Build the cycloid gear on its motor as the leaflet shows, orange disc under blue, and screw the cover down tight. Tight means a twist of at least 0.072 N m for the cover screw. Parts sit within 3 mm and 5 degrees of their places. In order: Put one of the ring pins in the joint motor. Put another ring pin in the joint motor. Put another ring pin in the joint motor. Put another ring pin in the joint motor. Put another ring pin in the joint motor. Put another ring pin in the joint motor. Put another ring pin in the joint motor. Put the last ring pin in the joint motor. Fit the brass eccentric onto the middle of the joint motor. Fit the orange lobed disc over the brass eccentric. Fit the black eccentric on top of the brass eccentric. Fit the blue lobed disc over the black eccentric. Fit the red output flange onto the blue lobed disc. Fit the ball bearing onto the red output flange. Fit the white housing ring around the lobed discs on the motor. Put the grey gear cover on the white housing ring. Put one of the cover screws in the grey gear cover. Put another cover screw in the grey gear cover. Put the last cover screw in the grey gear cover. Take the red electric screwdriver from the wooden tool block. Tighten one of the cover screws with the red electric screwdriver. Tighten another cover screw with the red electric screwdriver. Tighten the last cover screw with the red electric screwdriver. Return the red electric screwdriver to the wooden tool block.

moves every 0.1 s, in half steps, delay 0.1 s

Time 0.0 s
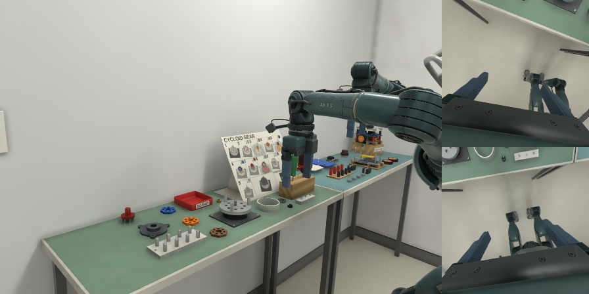C511 R618544520499600500568501573110e672509570 L553567458500600500568499574110e587515391

hold
R500496500 L500496500
R500486500e500486500 L500486500e500486500
R500474500e500472500 L500472500e500472500
R500462500e500462500 L500462500e500462500
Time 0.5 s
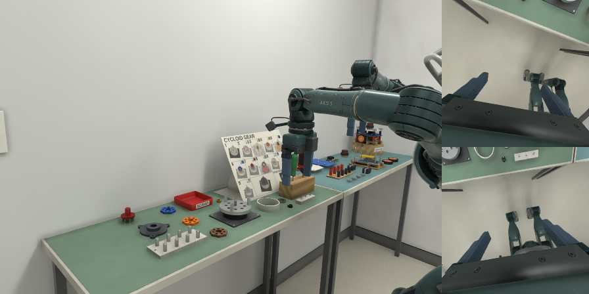C511 R618542520500600499568501574110e672508569 L553565458500600500568499574110e588514391

R500452500e500456497 L500452500e501456502
R500450500e500456497 L500450500e501456502
R500456500e499460498 L500458500e500460500
R500460500e500460500 L500460500e500460500
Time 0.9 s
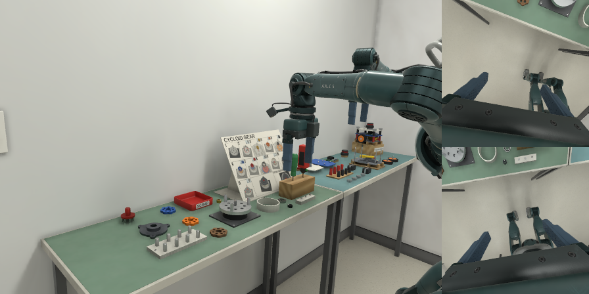C511 R618532520499600499568501574110e672499569 L553555458500600500568499574110e588505391

R500460500e500460500 L500460500e500460500
R500462500e500460500 L500462500e500460500
R500462500e500460500 L500462500e500460500
R500462500e500460500 L500462500e500460500
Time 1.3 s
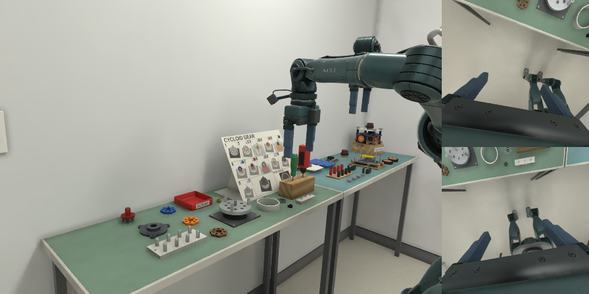C511 R618523520499600499568501573110e672490569 L553546458500600500568499574110e588496391

R500460500e500460500 L500460500e500460500
R500460500e500460500 L500460500e500460500
R500462500e500462500 L500462500e500462500
R500462500e500462500 L500462500e500462500
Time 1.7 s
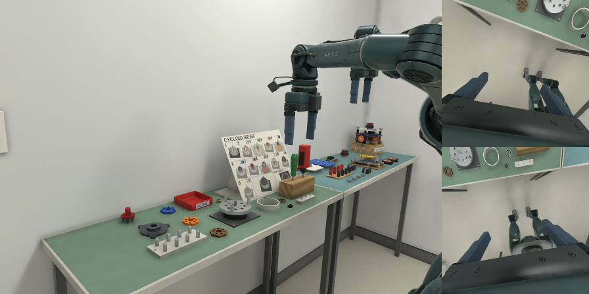C511 R618513520499600500568501573110e672479569 L553537458500600500568499574110e588485391

R500464500e498462501 L500464500e500462500
R500468500e500464503 L500468500e499464498
R500482500e500474503 L500482500e499476498
Re500490503
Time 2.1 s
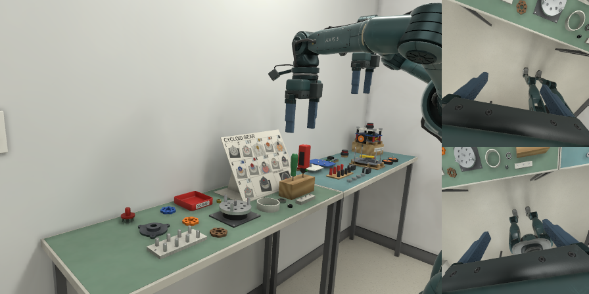C511 R618507520499600500568501573110e672473569 L553530458500600500568499574110e588479391

hold
hold
hold
hold
hold
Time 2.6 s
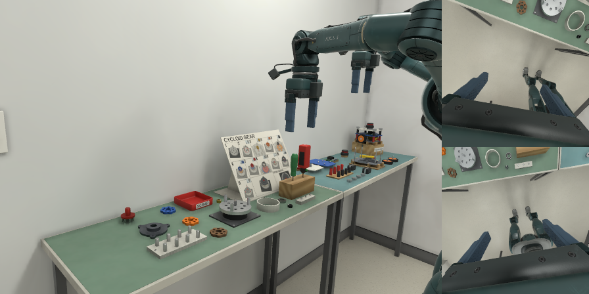C511 R618507520499600500568501573110e672472570 L553530458500600500568499574110e587478391

L499500498
L500500494500498500500
L499502490
L498502486502496499500e506506489
L497504481503496500500e509506487
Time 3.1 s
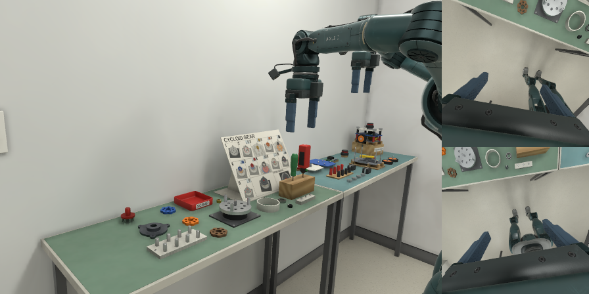C511 R618507520499600500568501573110e672472570 L553531457500600500567499574110e588479390

L497506479503494500500e511508482
L499508477502494499500e510514481
L499510477503494497500e509520479
L500514476503494497500e510522478
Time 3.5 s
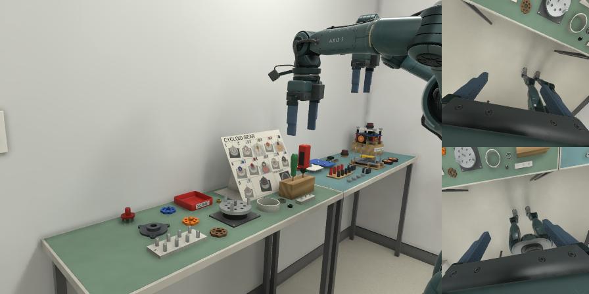C511 R618507520499600499568501574110e672472570 L553532452501600502564497577110e590481386

L502516477503494497500e510524478
L503518479505494496500e509528479
L506522482505496496500
L508526488506498495500
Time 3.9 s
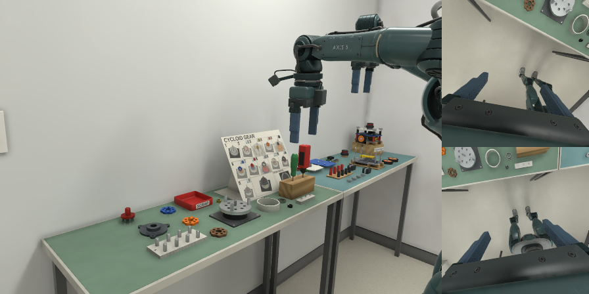C511 R618507520499600499568501574110e672472570 L553536447504600507560493580110e592488380

L510528494506498495500e502536487
L511528501506500495500e498542491
L512528508506504495500e495544494
L513528512505506493500e492540499
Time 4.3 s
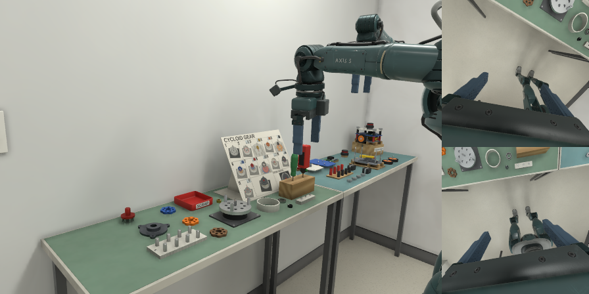C511 R618507520499600499568501573110e672472570 L555542446507599511559487579110e593497378

L514526519505508493500e487542503
L515526527505508496500e485538507
L515522532503510497500e482534513
L516520534503512497500
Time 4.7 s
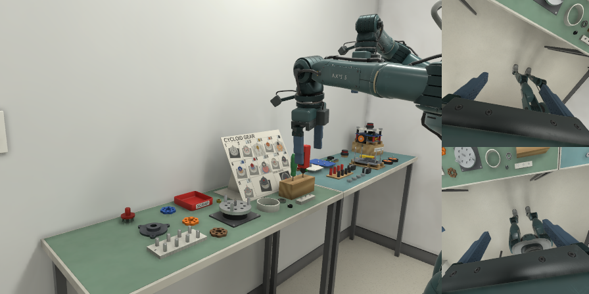C511 R618507520499600500568501573110e672472570 L558547451512598514563482575110e589505380

L516516537502516499500
Re499500498 L516512537500516500500e478520524
L514508538500516503500e477510522
Re501500502 L515504542498518504500e477504528
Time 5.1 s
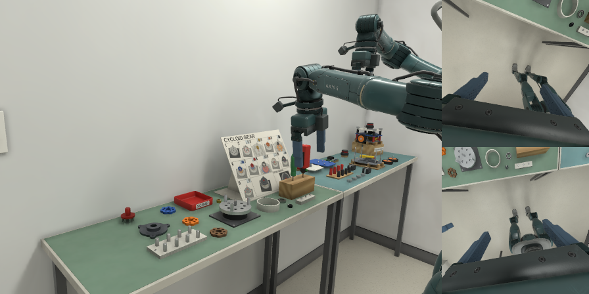C511 R618507520499600500568501573110e672472570 L561550457514598514570481569110e586509383

L514502538497518505500e472502529
L511500531497514505500e478500524
L508498528497514505500e480494525
Re500496500 L508496525495514507500e483488526
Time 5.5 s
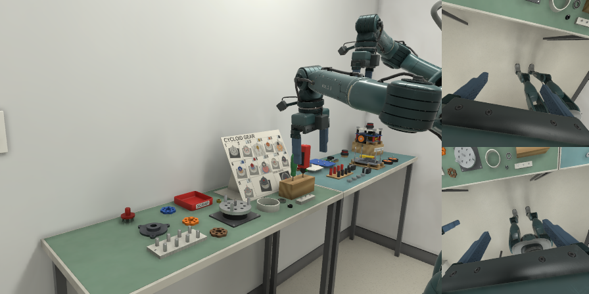C511 R618507520499600500568501573110e672472570 L564551466511599510579485559110e580509391

Re502498499 L506496522494514508500e484486524
L503494519494512508500e487490522
L502492514495510507500e490488519
L502494511495508507500e493486514
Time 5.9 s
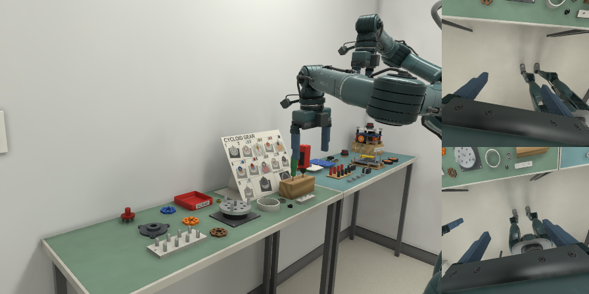C511 R618507520499600499568501574110e672471570 L565550470507600505585492552110e577507395

L502494509495506507500e493486514
L501494507497506505500e495490510
R500498500 L500496506497504505500
L500498503
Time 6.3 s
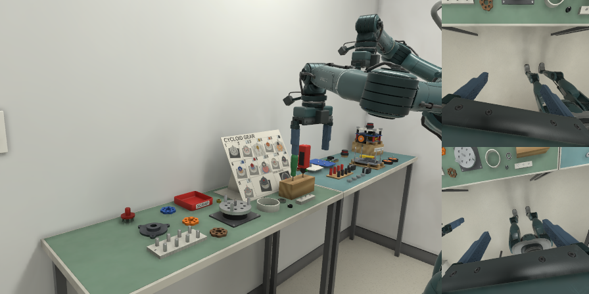C511 R618507520499600499568501573110e672472569 L565549472502600501588498548110e576504398

L498498501498502501500e500492500
hold
L500498500
hold
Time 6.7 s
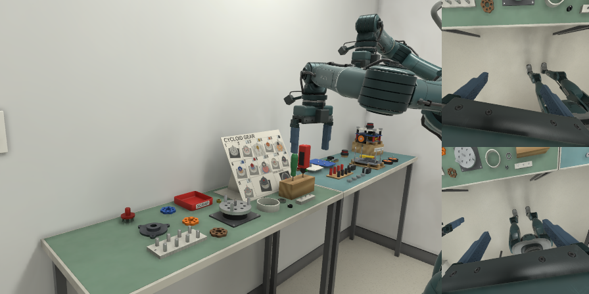C511 R618507520499600500568501573110e672472569 L565548472500600500589500547110e575503398

hold
R517510517e523492517
R534522536e544492536
R553532555e559508552
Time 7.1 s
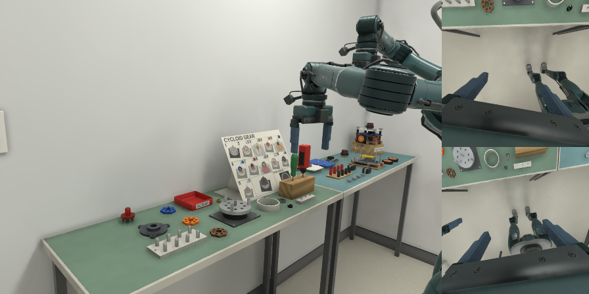C511 R621508522499600500568501574110e674471571 L565548472500600500589500547110e575503398

R563540564e566526562
R569544570e576534564
R571546573e582538558
R573544575e587540552
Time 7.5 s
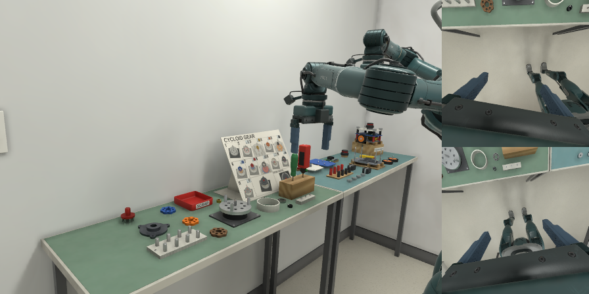C511 R634517537499600499568501573110e689475583 L565548472500600500589500547110e575503398

R571544573e592542545
R571544573e595542537
R571544573500498497500e599544528
R571544573e602544520
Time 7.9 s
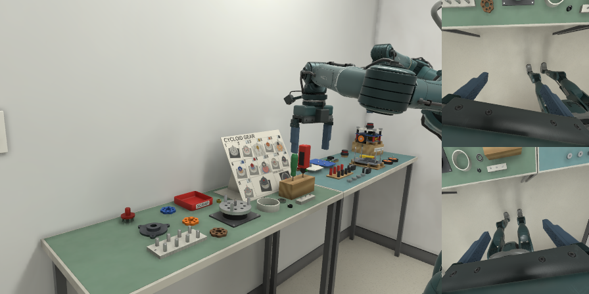C511 R650527553499600500568501574110e709484594 L565548472500600500589500547110e575503398

R570546572e601544510
R571544573
R571544573
R571544573
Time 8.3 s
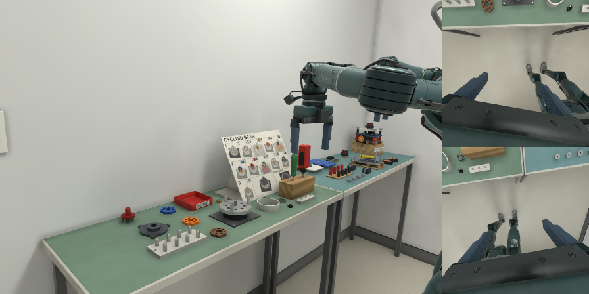C511 R665537569500600500567501574110e732494596 L565548472500600500589500547110e575503398

R569544570
R561538564
R551532553
R536522538
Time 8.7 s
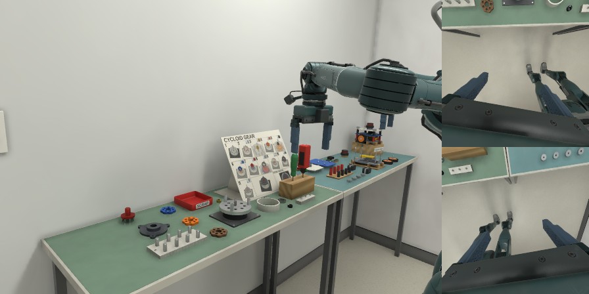C511 R681547585500600500567500574110e755504590 L565548472500600500589500547110e575503398

R521514524
R509506511
hold
hold
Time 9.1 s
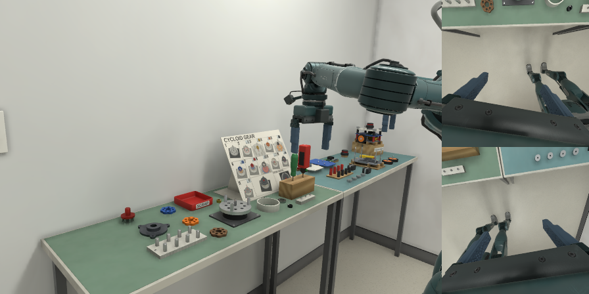C511 R684548588500600500567500574110e758505588 L565548472500600500588500547110e575503398

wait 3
B502503499
B504506497
B505509496
B507512495
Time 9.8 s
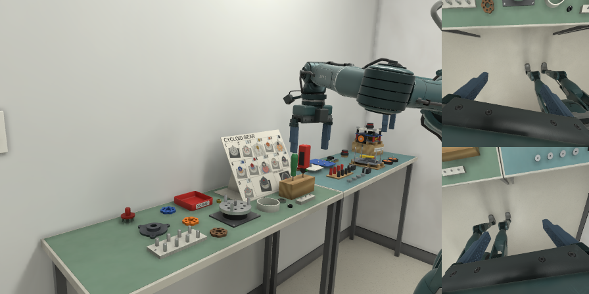C511 R683548588500600500568500574110e757505588 L564548473500600500589500546110e574503398

B509515494
B511517492
B512520491
B513523490
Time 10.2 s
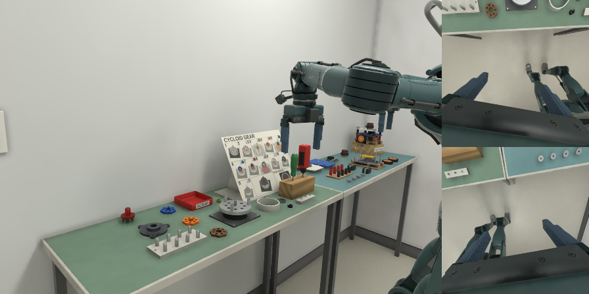C511 R677548585500600500569500572110e751505583 L556548473500600500590500544110e562503399

B515525489
B517527488
B518529487
B519532486
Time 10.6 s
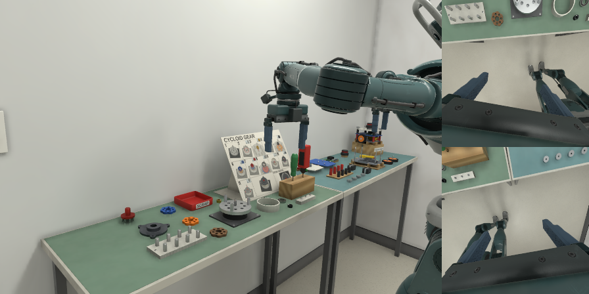C511 R670548582500600500571500570110e744505579 L545548474500600500591500542110e551503399

B520533486
B521535485
B522536484
B523537483
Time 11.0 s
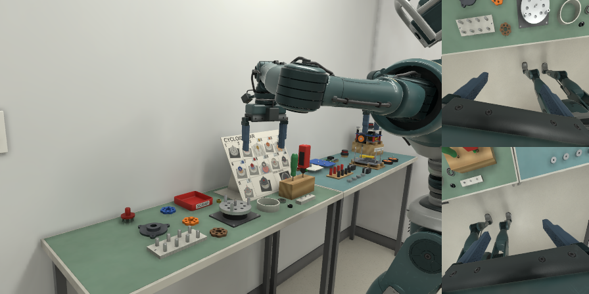C511 R659548579500600500574500567110e733505572 L530548475500600500593500538110e532503401

B523538483
B524539483
B524539483
B524539483
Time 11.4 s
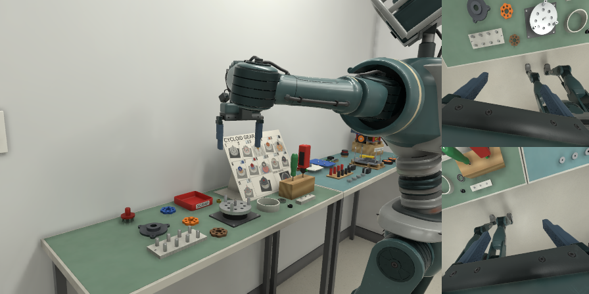C511 R644548574500600500578500563110e716505562 L509548479500600500595500532110e505503405

B524539483
B524540483
B524539483
B523538483
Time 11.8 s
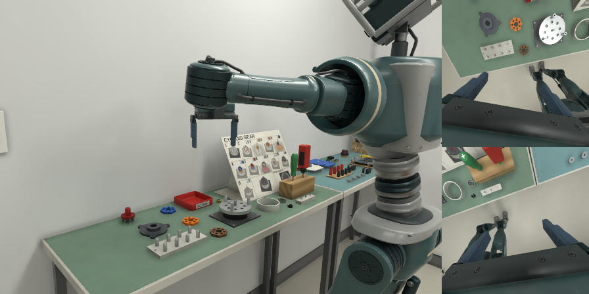C511 R632548572500600500581500559110e705505557 L493548482500600500596500528110e488503408

B523537483
B522536484
B521534485
B520533486
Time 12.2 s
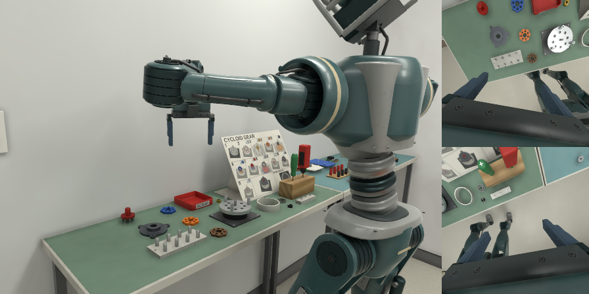C511 R619548569500600500584500555110e691505551 L475548487500600500597500523110e467503413

B519531486
B518529487
B517527488
B515525489
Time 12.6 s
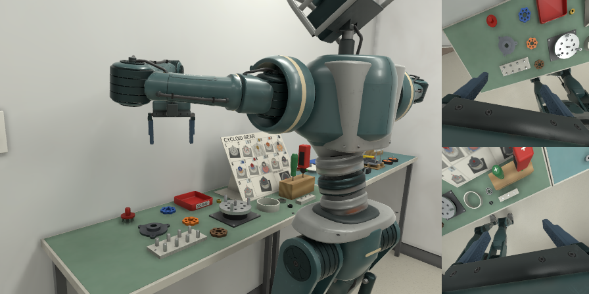C511 R608548568500600500586500551110e679505547 L461548492500600500598500519110e449503418

B513523490
B512520492
B510517493
B509514494
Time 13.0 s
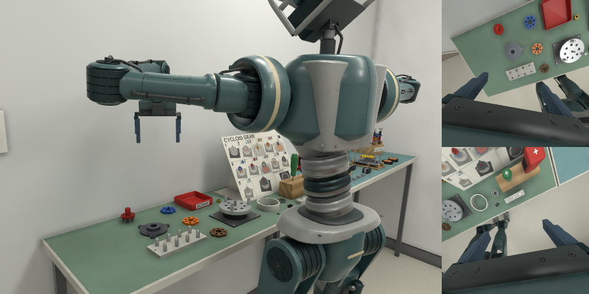C511 R599548567500600500587500549110e670505544 L451548495500600500599500516110e437503422

B507511495
B505509496
B503506497
hold
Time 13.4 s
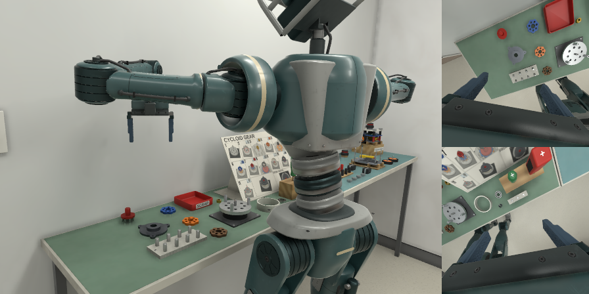C511 R595548567500600500588500547110e666505543 L445548498500600500599500514110e430503424

hold
hold
L511520498500496500460
L522544494500492500460
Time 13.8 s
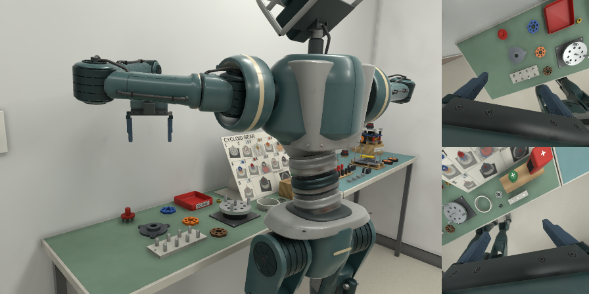C511 R595548567500600500588500547110e665505542 L445548498500600500599500514110e429503425

L532568494500488500460
L540582492500484500460
L546590492500484500460
L547592491500484500460
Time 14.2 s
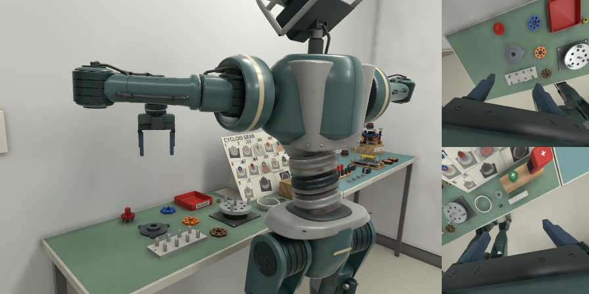C511 R595548567500600500588500547110e665505542 L451561497500600500597500523078e429506425

L547594491500482500460
L547594491502482499461e498520525
L547594491502482499500
L546592492500482500500
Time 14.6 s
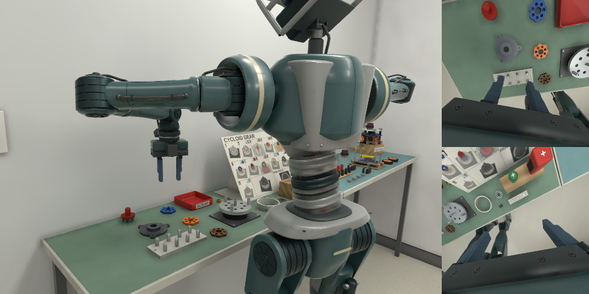C511 R595548567500600500588500547110e665505542 L461582495500600500593500536042e429511429

L547592491500484500500
L545590490500484500500
L540580492500486500500
L533566492502488499500
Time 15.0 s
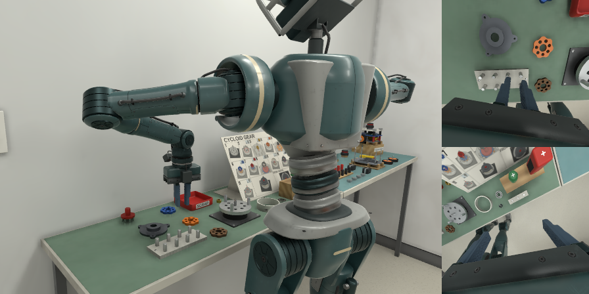C511 R595548567500600500588500547110e665505542 L472604493500600499587500549021e429522440

L523544496502492499500
L513526497500494500500
L506512498
L502504499
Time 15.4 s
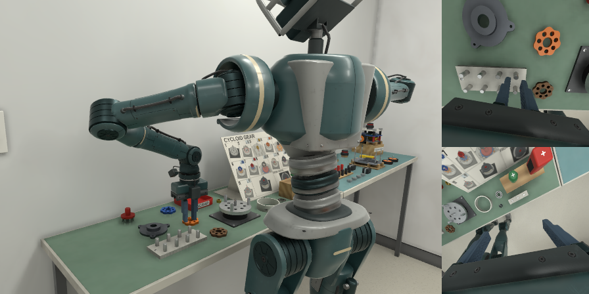C511 R595548567500600500588500547110e665505542 L476613492500600500584500554021e430526442

hold
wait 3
L498498501
hold
hold
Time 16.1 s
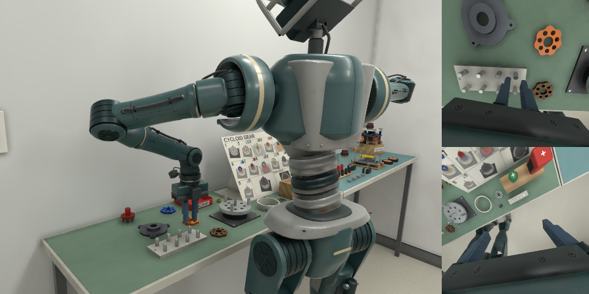C511 R595548567500600500588500547110e665505542 L476613492500600500584500554021e430526442

hold
L498518501e501502510
L498534504
L498534504
L500526500
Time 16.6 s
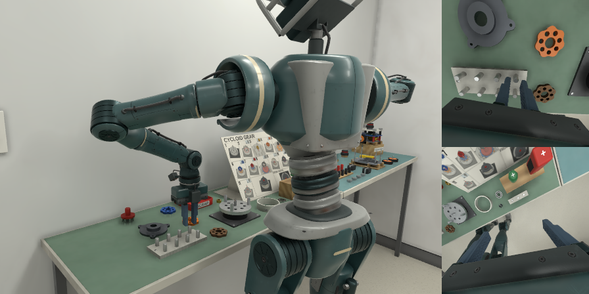C511 R595548567500600500588500547110e665505542 L476617493500600500584500554021e431527444

L500514500
hold
L500500500
L500500500500500500479
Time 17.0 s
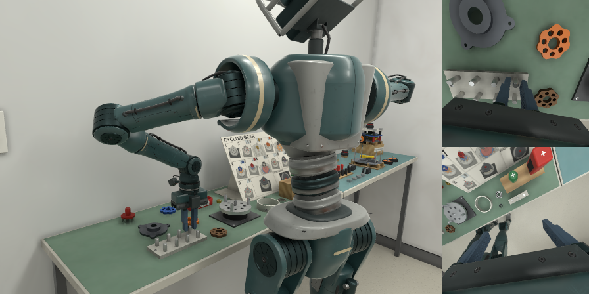C511 R595548567500600500588500547110e665505542 L476620493500600500584500554021e431529445

hold
hold
hold
hold
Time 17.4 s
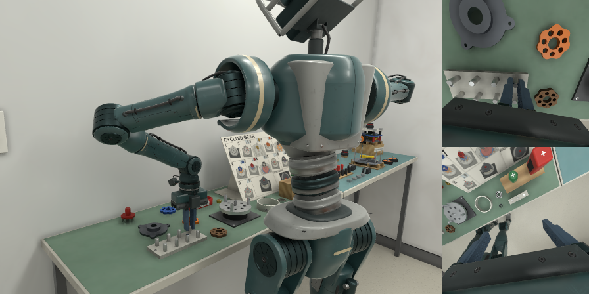C511 R595548567500600500588500547110e665505542 L476620493500600500584500554011e431529445

hold
L501476502
L505454506
L522452531
L540460558
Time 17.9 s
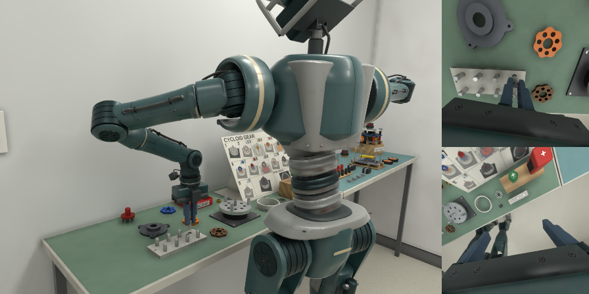C511 R595548567500600500588500547110e665505542 L478613495500600500584500554011e431527446

L553464576500500500500e518502588
L557466581e525500593
L557468581e530500590
L557470581501498502500
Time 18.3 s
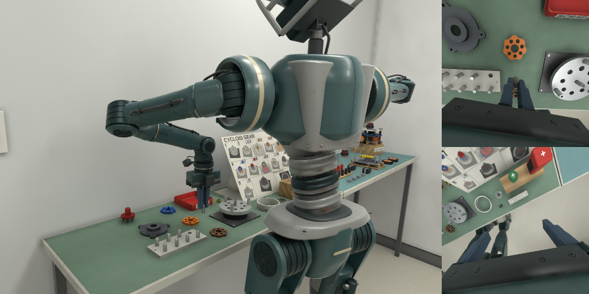C511 R595548567500600500588500547110e665505542 L488606510500600500584500554011e434527460

L557470581
L558468582
L557468581502500499500
L554472578e553492570
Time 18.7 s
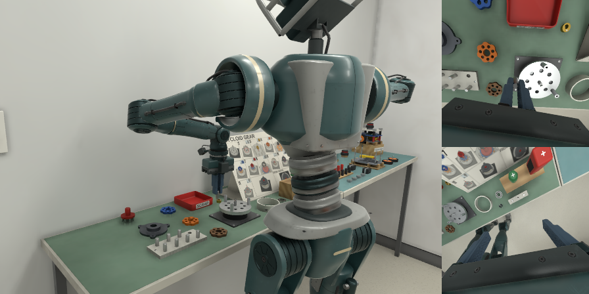C511 R595548567500600500588500547110e665505542 L501599527500600500584501554011e443527479

L545490564e550498557
L533508548e540506540
L518522524
L505526506
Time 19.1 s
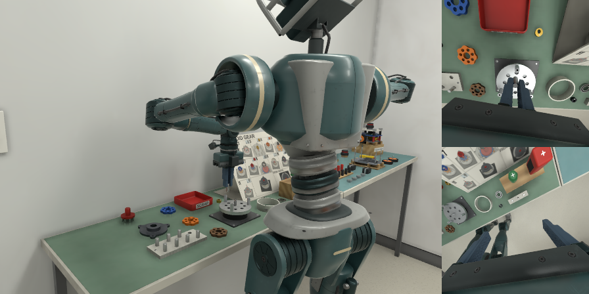C511 R595548567500600500588500547110e665505542 L510598540500600500584500554011e453527491

hold
L500506500
L500500500
hold
hold
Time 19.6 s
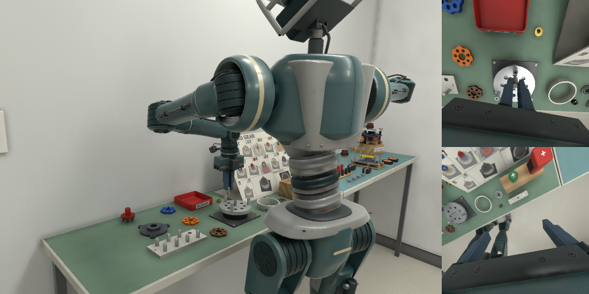C511 R595548567500600500588500547110e665505542 L510601540500600500584500554011e455529492

hold
L502502496
L505506493499500498500
L505518493
L503528497
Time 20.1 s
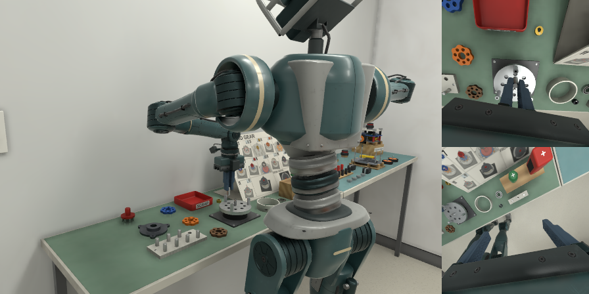C511 R595548567500600500588500547110e665505542 L510602539500600500584500554011e455529491

L500534500
L500534500
L500534500
L500528500
